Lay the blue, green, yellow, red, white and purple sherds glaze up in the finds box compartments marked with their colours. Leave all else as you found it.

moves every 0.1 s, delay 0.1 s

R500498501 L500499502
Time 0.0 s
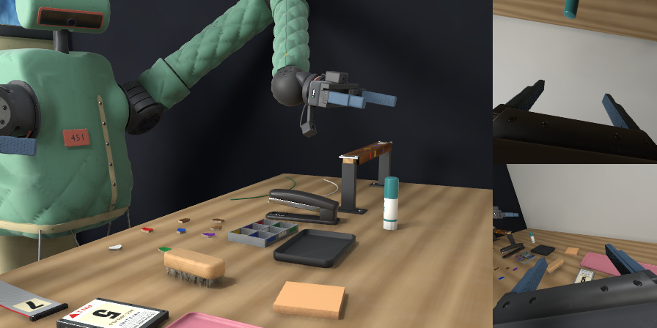C508 R437514394600509499500482402110e321607443 L567506500573515433568500574110e525428643

L499499501
L498500500498499503500
R499498502 L495503498496498507500e503503491
L492506496494498511500e503503488
L488510494492497515500e504504486
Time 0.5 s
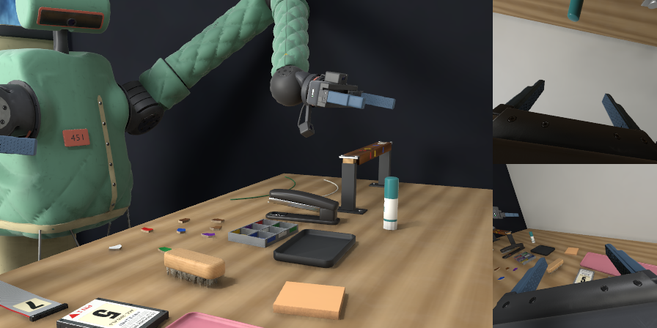C508 R437514394600509499500482402110e321607443 L566507499573517434566505575110e525429642

L484513493491495519500e504505484
L480516491489493523500e504506482
L476518490487491527500e504506480
L471521489486490529500e505506478
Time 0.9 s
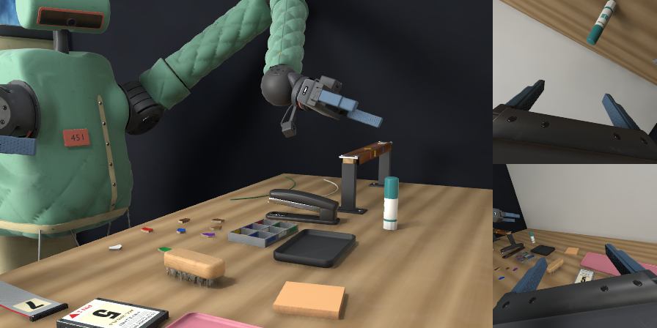C508 R437514394600509499500483402110e321607443 L559513495571528436555534576110e526430638

L466523489486488532500e505507477
L462524490486486534500e505508476
L457525490486484535500e504508475
L453524490488482536500e504509474
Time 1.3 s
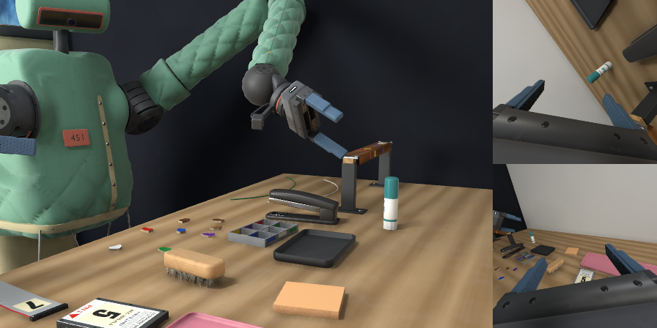C508 R437514394600509499500483402110e321607443 L545524490565548441515568572110e528432630

L449524491489480537500e504510474
L446523493490479536500e504510474
L444520495491478535500e504510475
L444517496494478534500e504511476
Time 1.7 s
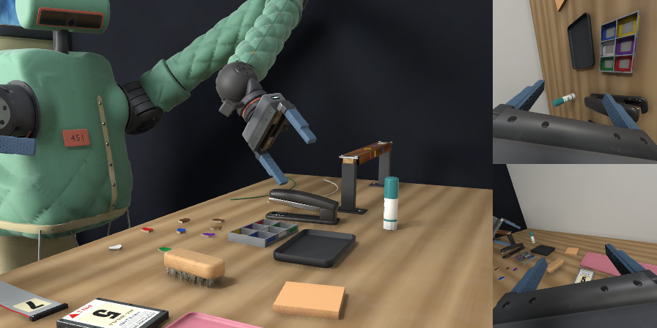C508 R437514394600509499500483402110e321607443 L523535485549570448456572554110e529435620

L445515498496478532500e503511478
L447512500498479530500e503511479
L448509501499479528500e503511480
L454506502500481524500e503510482
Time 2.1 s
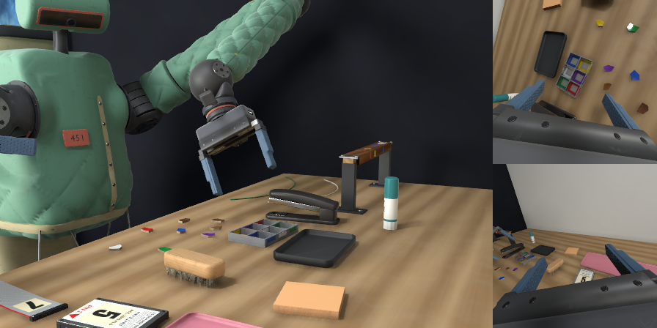C508 R437514394600509499500483402110e321607443 L498542484527585456413542527110e529438612

L458505503502483521500e503511484
L463502504503486518500e502510486
L470500504502488514500e502509488
L479499503502491510500e503508490
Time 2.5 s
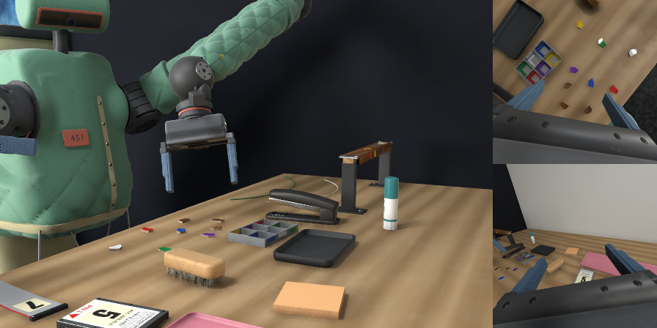C508 R437514394600509499500483402110e321607443 L480545485510592463401511502110e530441606

L485500502501495507500e503507492
L493500502501498504500
hold
L500498501500500500500
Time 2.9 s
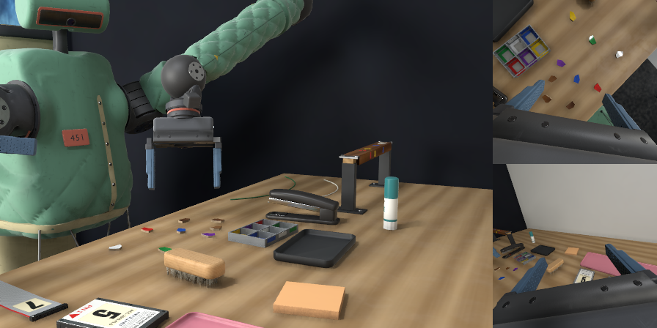C508 R437514394600509499500482402110e321607443 L473545485503594465400500492110e530442604

hold
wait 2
L500499502
L500498503
hold
